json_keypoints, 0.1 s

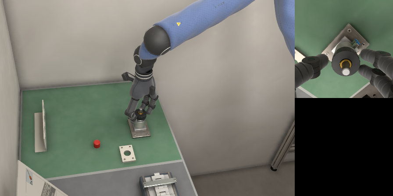R 717 -345 85, -1 0 -100, -35 -94 1, 52, tips 0 -38 176, 15 37 178, -15 37 178. Base. Camera 522 580 1007, 14 -73 -66, -96 -26 9
{"arm": {"points": [718.3, -344.9, 204.5, 729.5, -311.6, 84.3, 704.1, -378.7, 84.7], "thumb": [0.0, -37.6, 176.1], "index": [15.2, 36.8, 177.8], "middle": [-15.2, 36.6, 178.0]}, "base": [0.0, 0.0, 0.000]}

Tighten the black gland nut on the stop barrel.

{"arm": {"points": [717.4, -346.8, 204.8, 715.2, -310.5, 84.9, 718.0, -382.2, 84.6], "thumb": [0.0, -37.2, 176.1], "index": [15.2, 36.8, 177.3], "middle": [-15.2, 36.2, 177.7]}}
